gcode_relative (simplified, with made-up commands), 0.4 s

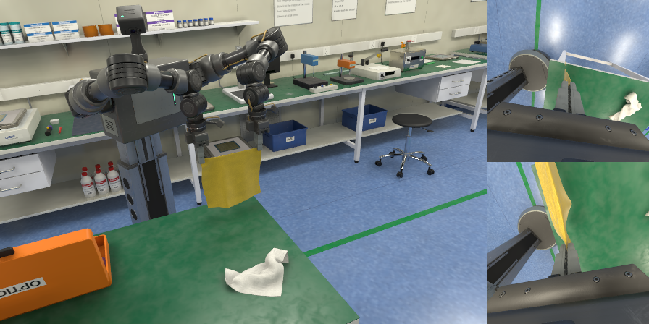R 404 -15 245, 0 0 -100, 93 -38 0, 2. L 492 202 245, 0 0 -100, 93 -38 0, 2. Base. Camera 1352 -677 777, -66 61 -43, 70 71 -6

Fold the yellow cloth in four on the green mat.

T1 G91 G1 X0.0 Y0.0 Z0.0 A0.0 B0.0 C0.0 S3.0
T2 G91 G1 X0.0 Y0.0 Z0.0 A0.0 B0.0 C0.0 S0.4
